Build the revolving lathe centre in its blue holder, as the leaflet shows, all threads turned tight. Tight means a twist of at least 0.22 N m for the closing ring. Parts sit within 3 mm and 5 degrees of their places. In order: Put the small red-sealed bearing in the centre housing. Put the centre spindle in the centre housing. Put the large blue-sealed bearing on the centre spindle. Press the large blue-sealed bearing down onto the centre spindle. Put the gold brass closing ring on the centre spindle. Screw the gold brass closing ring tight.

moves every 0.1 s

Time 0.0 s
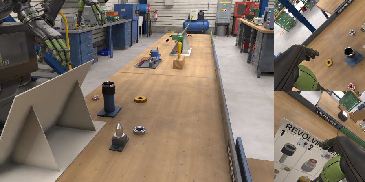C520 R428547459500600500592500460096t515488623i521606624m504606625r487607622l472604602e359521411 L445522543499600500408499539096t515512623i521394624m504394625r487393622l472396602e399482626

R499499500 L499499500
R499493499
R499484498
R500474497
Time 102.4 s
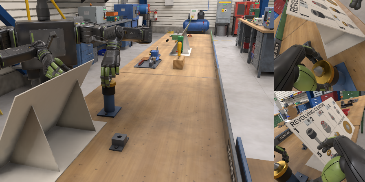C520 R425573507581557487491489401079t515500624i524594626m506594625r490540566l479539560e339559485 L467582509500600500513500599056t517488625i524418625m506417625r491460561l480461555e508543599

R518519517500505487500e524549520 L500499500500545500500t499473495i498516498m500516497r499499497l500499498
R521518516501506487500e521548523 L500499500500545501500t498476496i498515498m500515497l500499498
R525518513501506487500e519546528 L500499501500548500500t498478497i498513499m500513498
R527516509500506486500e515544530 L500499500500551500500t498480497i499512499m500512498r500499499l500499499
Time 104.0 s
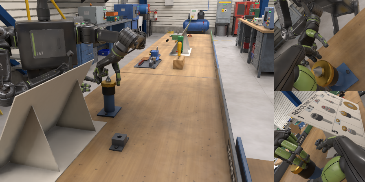C520 R449587515594518471471500404079t515500624i524594626m506594625r490540566l479539560e353595509 L467582509500600500592500461075t515498625i524409625m506408625r490460561l478459555e498544568

R498499499 L497498500r500500504
R498499499 Lt500499500r500499503l500500502
Lr500500502
Ll500500502
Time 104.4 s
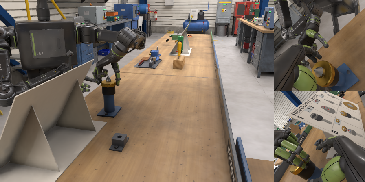C520 R448587514594518472471500404079t515500624i524594626m506594625r490540566l479539560e353595509 L467582509500600500592500461073t515497625i524409625m506409625r490460566l478460558e498544568

Ll500500501
Rt500502500i500498500m500498500 L498499501500499500500
R504500499t500506501l500500499e501504505 L499499501499482500500l501501501
R510502497t500502500i500499500e503509512 L499499501499460500500
R516503496e506511515 L500499502500448500500
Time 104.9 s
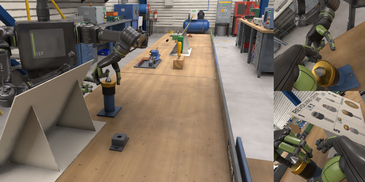C520 R452588513594518471471500404074t515503625i524592626m506592625r490540566l479539559e353597511 L467582509500600500600500498073t515497625i524409625m506409625r490460566l479461559e502545575

R520504495e509510516 L499499502500444501500
R520504493500501499500t500499500 L499499501499444501500
R519503492e514495503 L498499500499446500500
R517502494e514491498 L498499500499450500500
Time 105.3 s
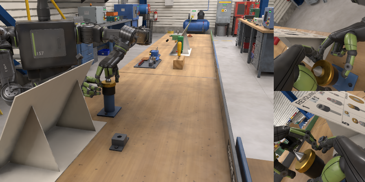C520 R461590510594518471470500405076t515502624i524592626m506592625r490540566l479539559e358599516 L467582509501600500570499571073t515497625i524409625m506409625r490460566l479461559e507544594

R513502495 L498498500499453501500
R510502497t500504500i500496500m500495500 L498498500499455501500
R508500498 L498498500500456501500
R506499499t500506500i500494500m500494500e505499502 L498498500500456500500e499503492
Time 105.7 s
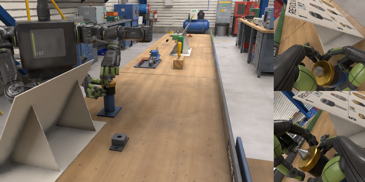C520 R466591509594517471470500405069t515505625i524589626m506588625r490540566l479539559e362597516 L467582509500600500510500599073t515497625i524409625m506409625r490460566l479461559e508541599

R502499499t500511500i500489500m500488500e504498500 L498499500500452500500e497513479
Rt500511500i500489500m500488500 L498499500500448500500t500498500i499503500m500502500
R499499500t500510500i500489500m500490500 L498499500500445500500t500489500i499512500m500511500
Rt500501500i500499500m500499500 L498498500500445500500t500493500i499504500m500504499
